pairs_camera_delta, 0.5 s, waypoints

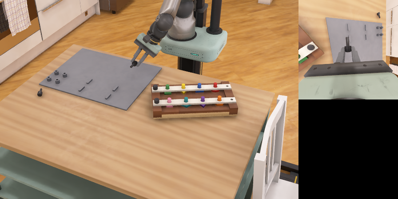R -59 -169 1792, -55 72 43, -78 -62 4, 20. Camera 1098, -1 -80 -60

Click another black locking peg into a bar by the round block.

position x=+111 y=+6 z=-13 rotation rx=+19.9 ry=-26.0 rz=-4.1 grip=-20
